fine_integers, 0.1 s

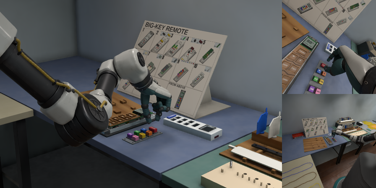R 492 -534 49, 0 1 -100, 70 -72 -1, 8, tips 15 30 125, 15 64 126, 7 43 73, -10 41 65, -22 39 58. Base. Camera -866 -582 582, 95 6 -32, 6 -100 -1
49223,-53426,4853,-29007,-11770,-54,813,1526,3023,12471,1537,6373,12587,652,4300,7259,-1012,4088,6458,-2177,3923,5842,0,0,0

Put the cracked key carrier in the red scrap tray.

49510,-52626,6055,-28162,-13635,-38,2811,1526,1323,12471,1537,8073,12586,650,4305,7391,-1012,3988,6558,-2157,3926,5935,2,-5,-3
